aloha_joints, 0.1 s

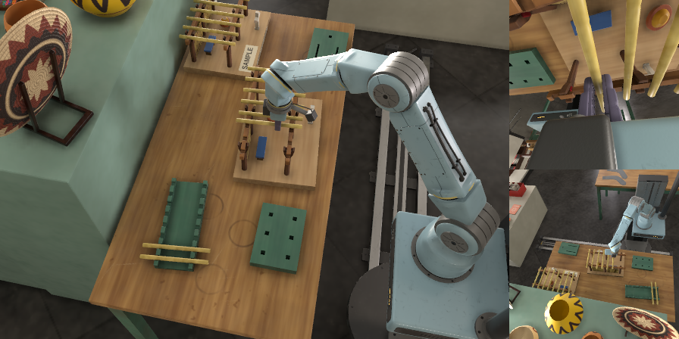R joints 30 37 5 91 -20 61 -44, 555 -252 180, 0 0 -100, 6 -100 0, 11. Torso joints 509. Base. Camera 453 585 1294, 11 -52 -85, -98 -19 0
[0.524, 0.650, 0.082, 1.585, -0.351, 1.063, -0.769, 0.15, 0.509, 0.000, 0.000, 0.000]

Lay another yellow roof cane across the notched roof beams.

[0.524, 0.654, 0.082, 1.587, -0.348, 1.055, -0.766, 0.00, 0.509, 0.000, 0.000, 0.000]
